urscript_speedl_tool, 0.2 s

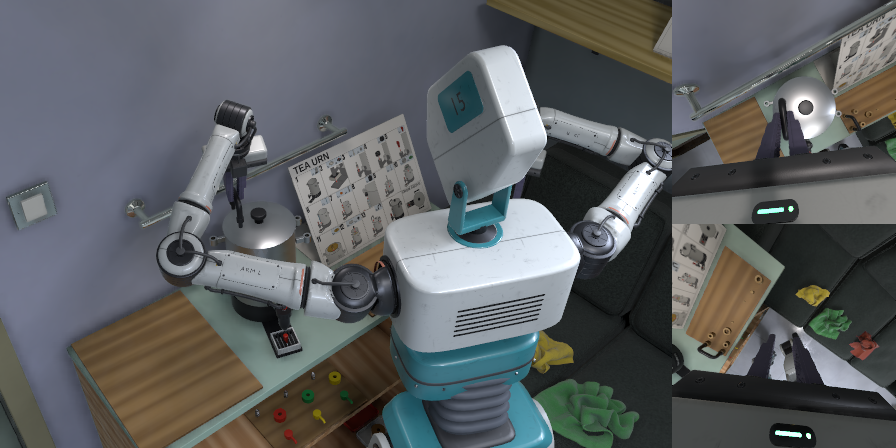R 423 1095 1351, 0 100 0, 92 0 -38, 32. L -212 1011 1277, -10 95 29, 94 -1 34, 12. Base. Camera 1384, 1 65 76, 100 -1 0

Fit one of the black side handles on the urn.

speedl(in_tool([0.000, 0.000, 0.000, 0.00, 0.00, 0.00]), a=5) # right
rq_move(190) # right
speedl(in_tool([-0.018, -0.175, 0.171, 0.03, -0.01, -0.11]), a=5) # left
rq_move(255) # left
set_base([0.000, 0.000, 0.00])
